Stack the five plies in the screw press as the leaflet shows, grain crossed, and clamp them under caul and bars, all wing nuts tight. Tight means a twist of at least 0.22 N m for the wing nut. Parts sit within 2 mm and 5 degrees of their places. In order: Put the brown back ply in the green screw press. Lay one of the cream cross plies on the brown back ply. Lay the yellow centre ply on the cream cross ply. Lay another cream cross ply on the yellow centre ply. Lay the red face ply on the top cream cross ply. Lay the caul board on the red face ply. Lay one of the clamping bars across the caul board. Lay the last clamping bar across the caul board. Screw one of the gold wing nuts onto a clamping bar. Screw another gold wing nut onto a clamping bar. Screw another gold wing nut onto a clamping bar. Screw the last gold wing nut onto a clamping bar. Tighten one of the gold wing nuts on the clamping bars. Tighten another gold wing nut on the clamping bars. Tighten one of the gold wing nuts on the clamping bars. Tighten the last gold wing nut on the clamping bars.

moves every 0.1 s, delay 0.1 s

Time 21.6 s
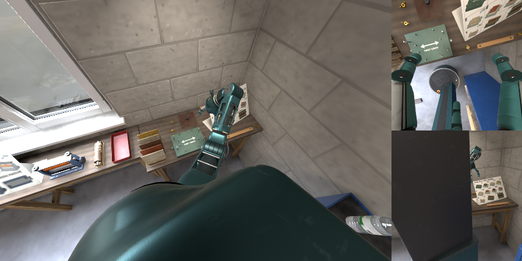C557 R524650371505599512592500462148t500416653i573542653m427542653e515619301

hold
R495500501t500506500i495497500m505497500
R486501502499499502500t500512500i490494500m510494500
R471502502499496503500t500511500i490494500m510494500
R457502502499494505500t500509500i491495500m509495500
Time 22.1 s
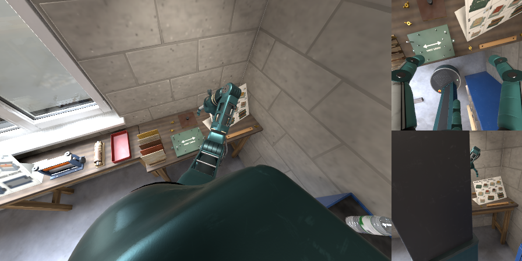C557 R518650372502599511593502464130t500426653i564537653m436537653e512619302

R446503499500492507500t500506500i491495500m509495500
R442504496501491507500t500505500i491495500m509495500
R441504491502489508500t500505500i491495500m509495500
R441504487503487509500t500507500i491495500m509495500
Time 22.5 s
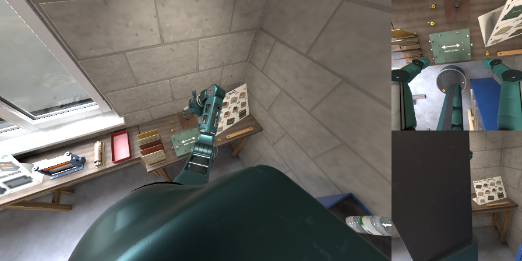C557 R493652370490599511597512478110t500434653i553531653m447531653e503624300

R442504483505486509500t500508500i490495500m509495500
R444504481507485509500t500508500i490494500m510494500
R445504477509484509500t500508500i490494500m510494500
R445504474510484509500t500508500i490494500m510494500
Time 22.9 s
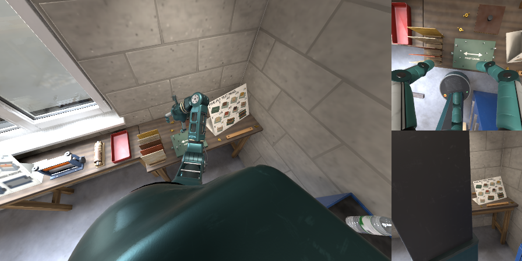C557 R468654362475595517597525502086t500443653i542524653m458524653e494631292

R447504471512484509500t500508500i490494500m510494500
R449504468514483509500t500508500i489494500m511494500
R451505465516483508500t500511500i489494500m511494500
R453505462518483508500t500512500i489493500m511493500
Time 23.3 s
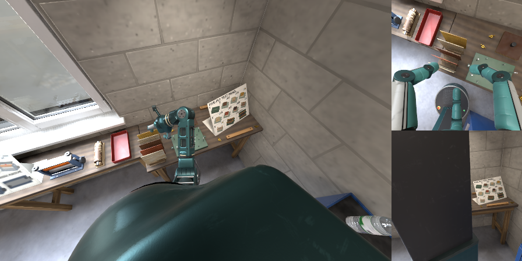C557 R444655348458586528589533532060t500454653i530517653m470517653e488640278

R456504459519482508500t500513500i489493500m511493500
R458504457520482507500t500513499i494497499m506497499
R460504455521483507500t500513499i495497499m505497499
R462504453522483506500t500510499i498499499m502499499
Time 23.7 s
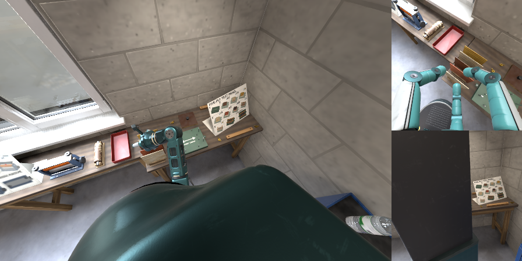C557 R425657330441570539573527563034t500470652i520512652m479512652e486646259

R465504451524482505500t500505498i490494496m510494496
R467504450525482505500t500501500i499499500m501499500
R470504448525482504500i499500500m501500500
R472503447525482503500t500509497i492495496m508495496
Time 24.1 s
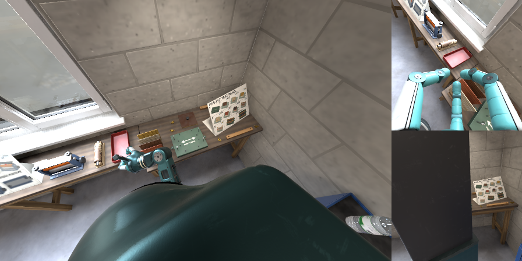C557 R410658308426550544552502585025t500475652i516509651m484509651e491648241

R473503446525482502500t500501501i502501501m498501501
R475503445525481502500t500501500i499499500m501499500
R477503445525481501500t500506498i493496497m507496497
R478503445526481500500t500501501i504502502m496502502
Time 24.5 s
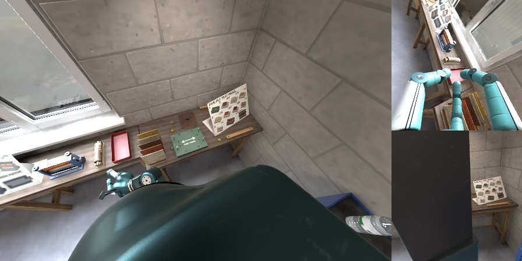C557 R398658284413532538528469591017t500479651i513508650m487508650e499648233

R479503444526480499500
R481503444525480498500
R482502443525480497500
R483502443524479497500t500499500
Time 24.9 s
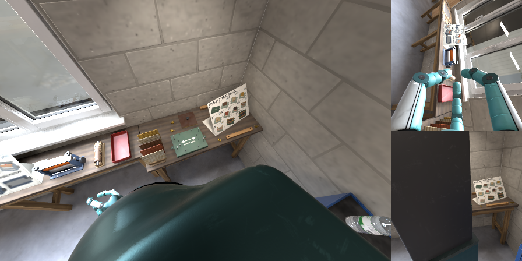C557 R389659258405523522502435576025t500479652i518510653m482510653e505647236

R484501442524479496500
R485502442524479495500
R487501442522479495500
R489501441521478494500
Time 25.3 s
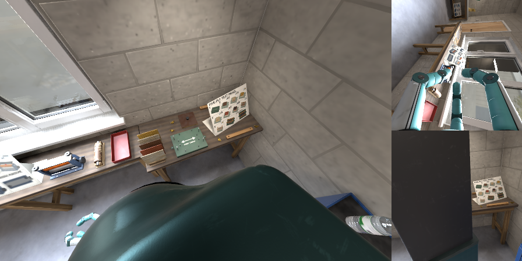C557 R383660229403526497475412540026t500479652i518510653m482511653e499648242

R491500443520479494500
R493499446518481495500
R496500456514485495500
R497500469510489496500
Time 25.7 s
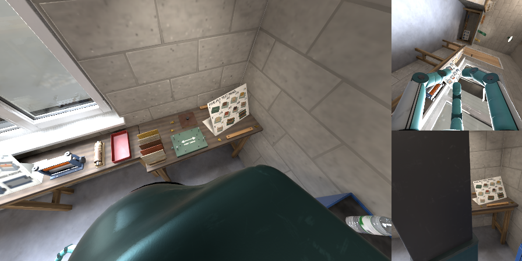C557 R380660207409536481462408509026t500479652i518510653m482511653e485648240

R499500483505494498500
R500499494
hold
R500500501500500500500
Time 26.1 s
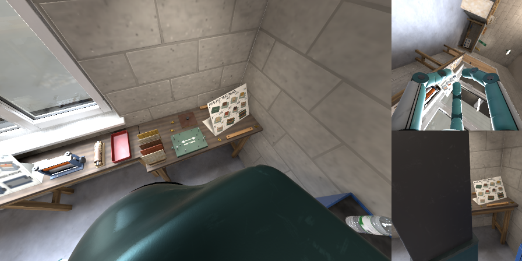C557 R380660204410537479461408505026t500479652i518510653m482511653e482648238

hold
hold
B500500497
B500500490
B500500479
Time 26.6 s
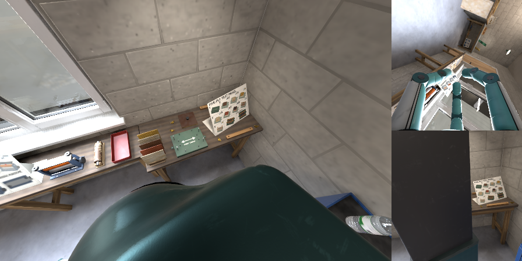C557 R380660204410537479461408505026t500479652i518510653m482511653e482648239

B500500468
R500500501 B500500458
B500500450
R500500501 B500500442
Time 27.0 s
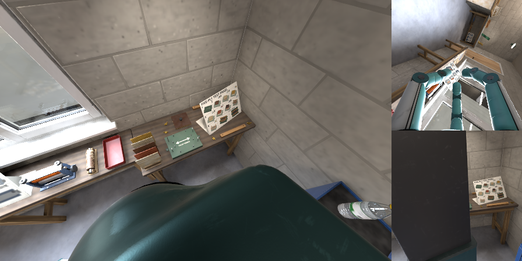C557 R380660204410537479461408505026t500479652i518510653m482511653e483648239

B500500435
B500500430
B500500426
R500500501 B500500422
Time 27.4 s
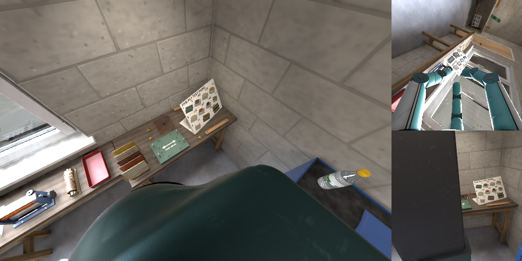C557 R380660205410537479461408505026t500479652i518510653m482511653e483648239

B500500420
B500500421
B500500422
B500500424
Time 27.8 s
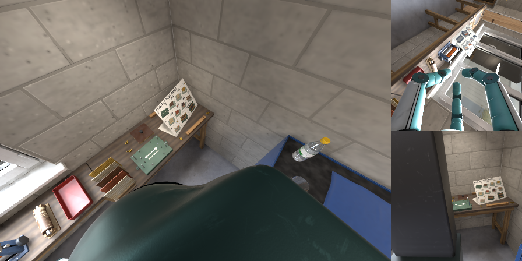C557 R380660205410537479461408505026t500479652i518510653m482511653e483648239

B500500428
B500500433
B500500440
B500500448
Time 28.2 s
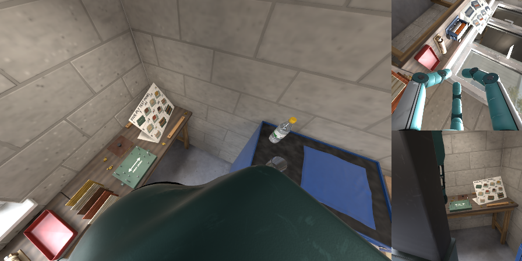C557 R380660205410537479461408505026t500479652i518510653m482511653e483648239

R500500499 B500500457
B500500466
R500499499 B500500476
B500500486
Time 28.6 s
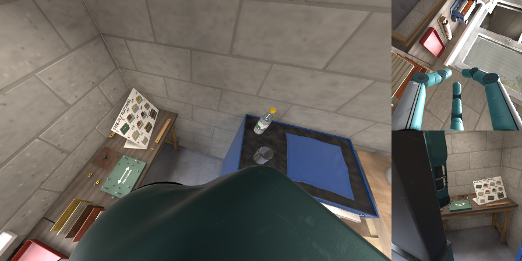C557 R380660205410537479461408505026t500479652i518510653m482511653e482648239

R500500499 B501500495
B506500497
B513500493
B521500487
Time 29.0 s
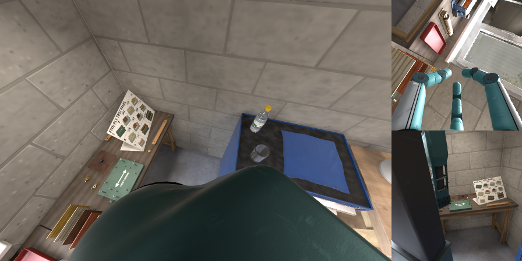C557 R379660205410537479461408505026t500479652i518510653m482511653e481648240

B529500481
B537499477
B543499472
B549499469
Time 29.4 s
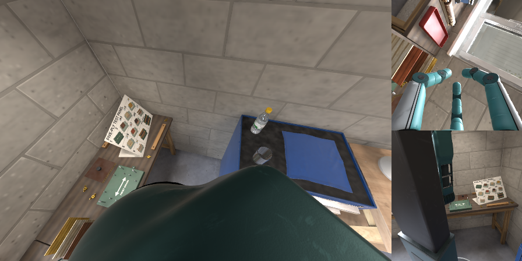C557 R380660204410537479461408505026t500479652i518510653m482511653e480648241

B554498466
R500500502 B559498462
B563498461
B567498459
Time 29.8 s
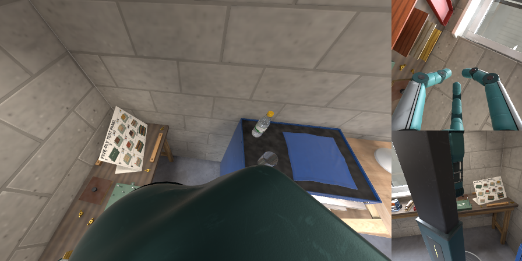C557 R380660205410537479461408505026t500479652i518510653m482511653e480648242

B570497456
B571497455
B571497456
B570497457
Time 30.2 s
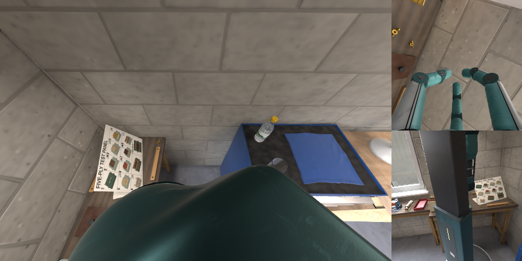C557 R380661205410537479461408505026t500479652i518510653m482511653e480648242

B569497457
B567497459
B564497460
B560498463
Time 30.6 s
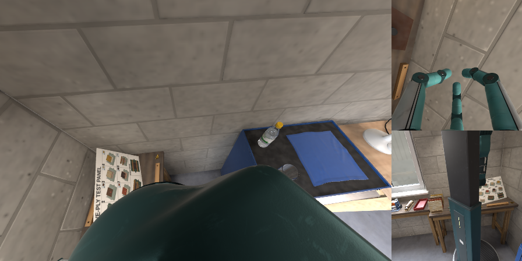C557 R380660205410537479461408505026t500479652i518510653m482511653e481648241

B556498467
B550498469
B544498472
R502499498 B537499478
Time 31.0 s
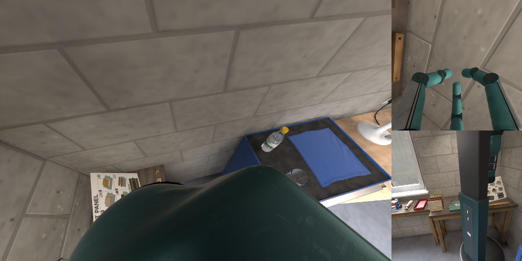C557 R380661204410537479461408505026t500479652i518510653m482511653e482648240

B530499483
B523499486
B516499491
B507499497
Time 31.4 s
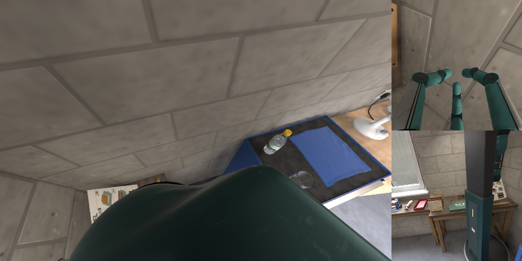C557 R380660204410537479461408505026t500479652i518510653m482511653e483648238

B501499501
B500499507
B500499515
B500499524
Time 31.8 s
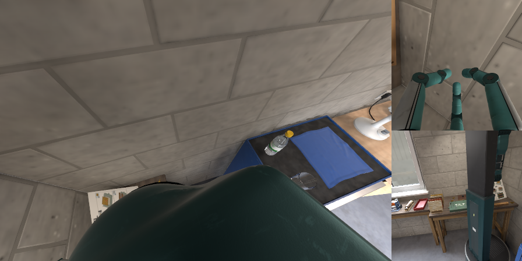C557 R380660205410537479461408505026t500479652i518510653m482511653e482648239

R499501500 B501500532
B501500540
B501500547
B501500553
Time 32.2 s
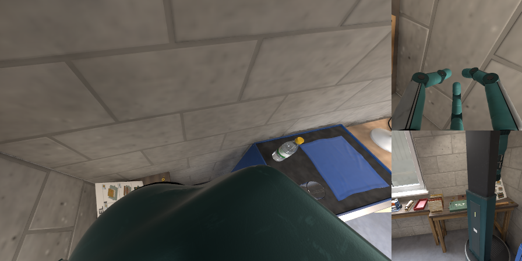C557 R380660204410537479461408505026t500479652i518510653m482511653e482648238

R501499499500499500500 B501500559
B501500564
R500500500 B502500569
B502500573
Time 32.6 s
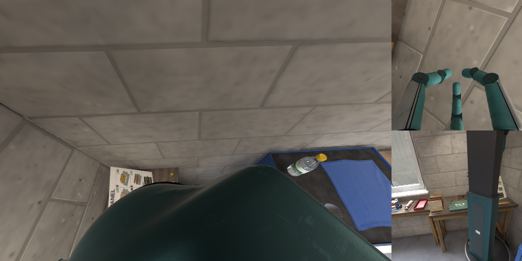C557 R380660204410537478461408505026t500479652i518510653m482511653e482648238

B502499577
B502499580
R500500499 B502499581
B502499583
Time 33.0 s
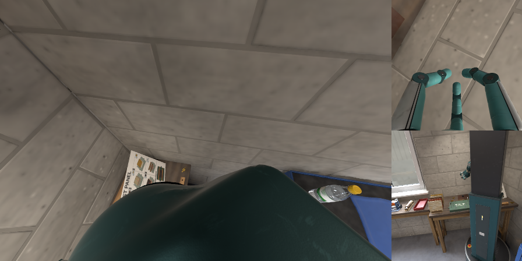C557 R380660204410537478461408505026t500479652i518510653m482511653e482648238

B502499583
B502499584
B502499582
B503499580
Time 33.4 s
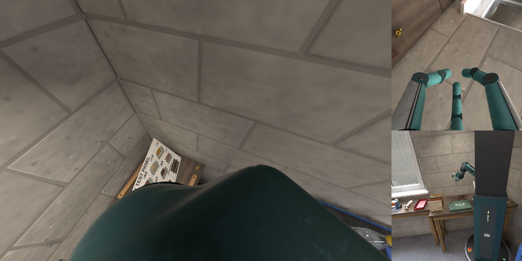C557 R380660204410537478461408505026t500479652i518510653m482511653e482648238

B503499577
B502499574
B502499570
B502499564
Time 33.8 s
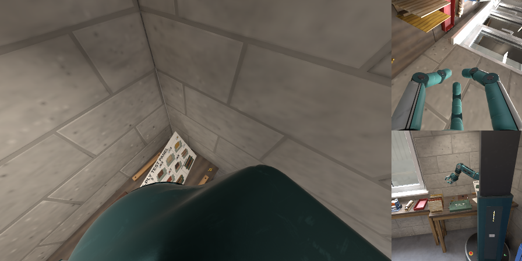C557 R380660204410537478461408505026t500479652i518510653m482511653e482648238

B502499559
B502499552
R500500501 B502499546
B501499539
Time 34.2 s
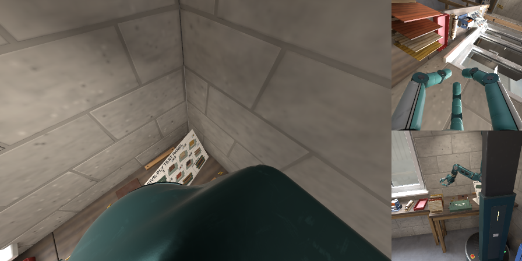C557 R380660204410537478461408504026t500479652i518510653m482511653e482648238

B501499532
B501499523
B501499516
R500500502500501500500 B501499508
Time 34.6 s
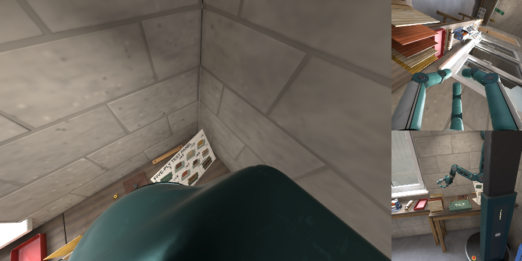C557 R380660204410537478461408505026t500479652i518510653m482511653e482648238

hold
R500500501500500500500
hold
hold
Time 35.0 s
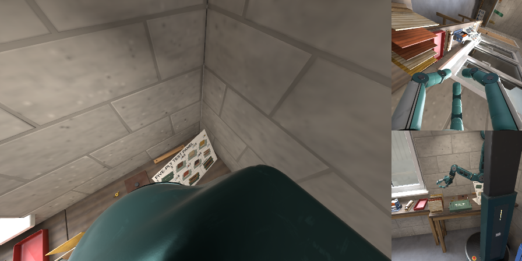C557 R380660204410537479461408505026t500479652i518510653m482511653e482648238

R500500500501499500500 B500500500
R498503500504496500500
R495507501508492500500
R491512501514486501500
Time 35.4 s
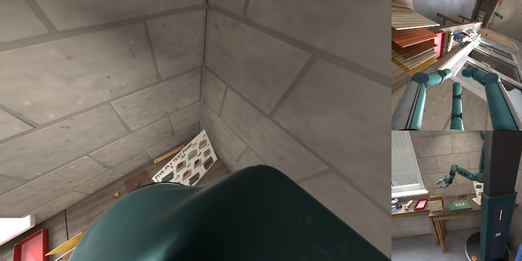C557 R379661204411538476461408499026t500479652i518510653m482511653e481648238

R488516501520480501500
R486518502523477501500
R485519502525476501500
R485520501526475501500
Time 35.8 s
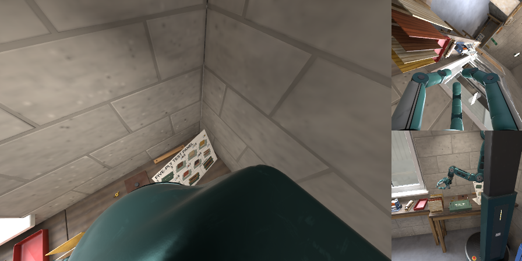C557 R373670205421548462471416455026t500479652i518510653m482511653e474647237

R486520500526475500500
R486520501526475501500
R485520501526475501500
R485520500526475501500
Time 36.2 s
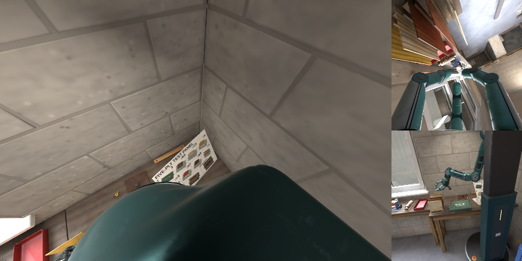C557 R368678205435562456493437423026t500479652i518510653m482511653e465644234

R486520499526475501500
R486520500526475501500
R486520500525475501500
R486520500524476501500
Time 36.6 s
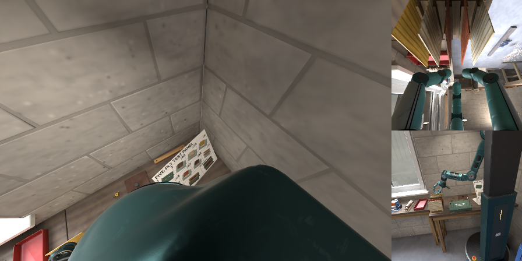C557 R361689205452579462531475408026t500479652i518510653m482511653e457641231

R487520499522479501500
R490520499517484501500
R493521499511490501500
R496520498505495501500
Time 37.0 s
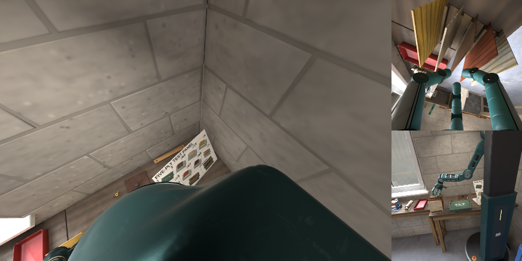C557 R357697205460587472553497415026t500479652i518510653m482511653e451637228

R497518498
R498514499
R499509500
hold
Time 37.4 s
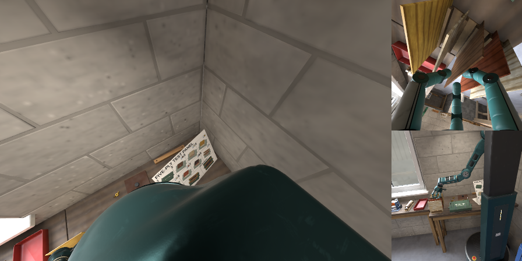C557 R356704204460588473556500417026t500479652i518510653m482511653e448636226

R500501500
hold
hold
hold
R501500500499500499500
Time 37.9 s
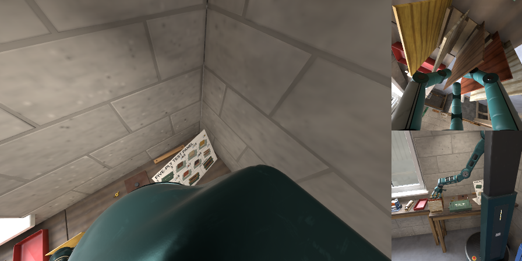C557 R356705204460588473555500417026t500479652i518510653m482511653e448636226

hold
R501500500498500498500
hold
R500499500499500499500
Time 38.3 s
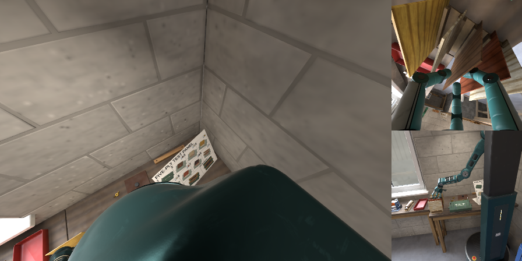C557 R356705204462588471555497417026t500479652i518510653m482511653e448636227

R500500500
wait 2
Rt500503500i497498500m503498500
Rt500505500i495497500m505497500
hold
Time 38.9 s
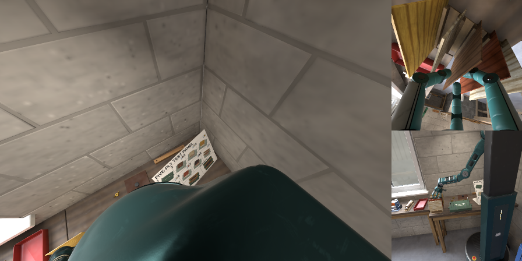C557 R356705204462588471555496417023t500480652i517510653m483510653e448636227

Rt500505500i495497500m505497500
Rt500505500i495497500m505497500
Rt500505500i495497500m505497500
Rt500505500i495497499m505497499
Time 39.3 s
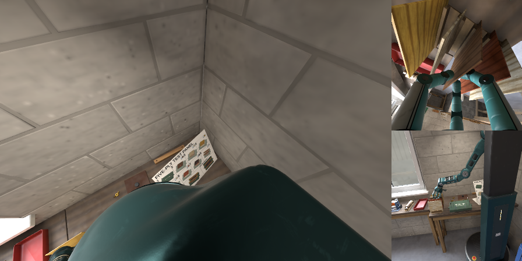C557 R356705204462588471555496417010t500486652i511506653m489507653e448636227

Rt500505500i495497499m505497499
Rt500499500i499499500m505497500
Rt500502499i499499499m503498499
Rt500511494i488493492m512493492
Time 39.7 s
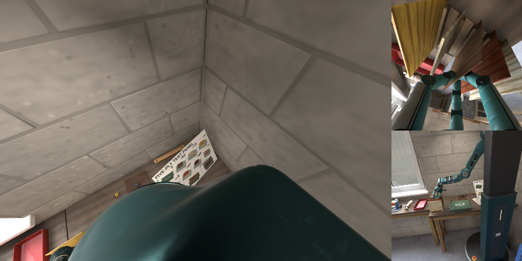C557 R356705204462588471555496417004t500488653i508505653m492504654e448636227

Rt500522488i477487483m522487483
R500499500t500527483i470483475m528483475
R500496500
R500492501
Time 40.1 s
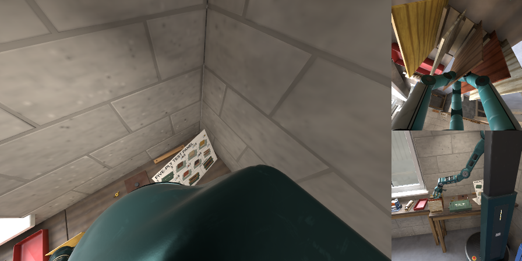C557 R356705204462588471555496417000t500490652i505503651m494503652e448636227

R500481501m528484475
R500470501t500525484
R500463502
R501460503
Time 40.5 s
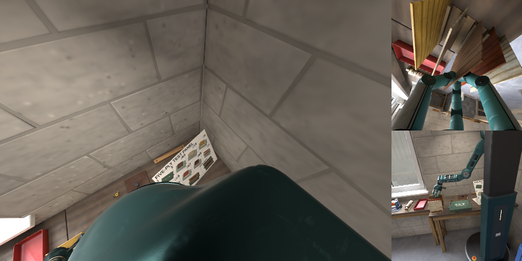C557 R356695205462588471555496417000t500490652i505503651m495503651e450637228

R509464508
R519473514
R532485522
R543493529
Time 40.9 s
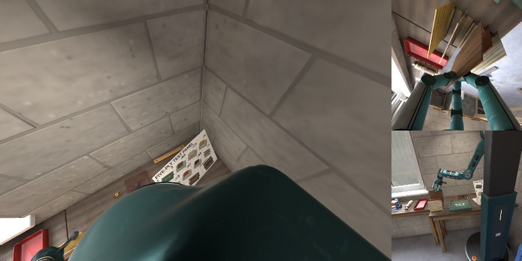C557 R362681209462588471555496417000t500490652i505503651m495503651e458641232

R550498533
R551500535499500499500
R548503537497500494500
R543506540495500488500
